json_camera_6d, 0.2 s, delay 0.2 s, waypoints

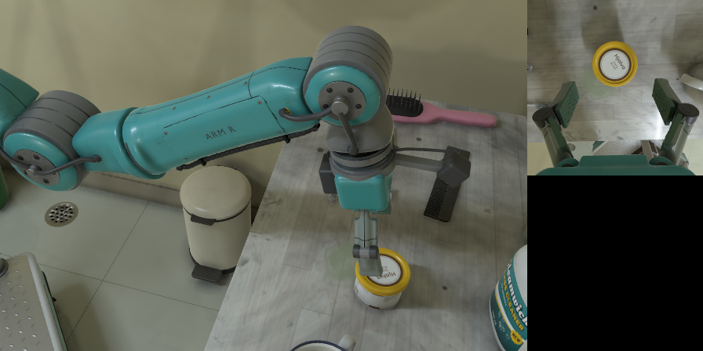R 138 77 634, 25 73 64, -27 69 -67, 86. Camera 619, 0 -70 -72
{"arm": {"position": [0.138, 0.077, 0.634], "rotation": [0.929, 0.007, -0.371, -0.274, 0.687, -0.673], "gripper": 0.086}}

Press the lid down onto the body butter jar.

{"arm": {"position": [0.136, 0.071, 0.629], "rotation": [0.928, 0.004, -0.373, -0.273, 0.689, -0.671], "gripper": 0.096}}
